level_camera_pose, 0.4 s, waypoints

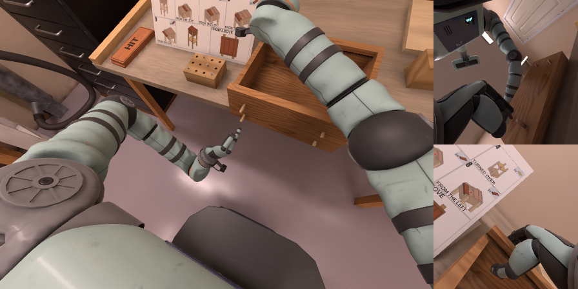R 132 361 477, 12 97 23, 46 -26 85, 36, tips 13 16 104, 18 64 105, 4 64 105. L -3 437 227, 64 -24 73, -26 82 50, 0, tips 18 -37 68, 15 -40 105, 5 -37 62. Base. Head 27 50. Camera 1180, -13 91 39, 99 15 0
R533590369512597523546474585036t500500500i500500500m500500500 L499609307564476573474582550000t500500500i500500500m500500500 B500500500 E500500

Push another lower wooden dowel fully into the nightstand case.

R533590369512597523546474585030t500507500m500501500
